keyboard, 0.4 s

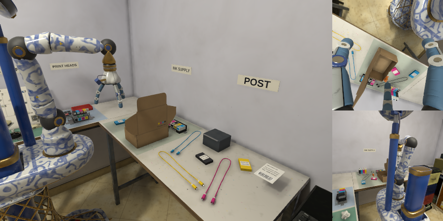R -261 287 891, 0 100 0, -61 0 79, 142, tips 0 -82 147, 71 41 147, -71 41 147. Base. Camera 602, 0 36 93, 100 0 0

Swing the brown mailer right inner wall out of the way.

> d11 r18 w37 i1 e11 l2 x21 thumb 0 14 0 index -12 -6 0 middle 12 -6 0
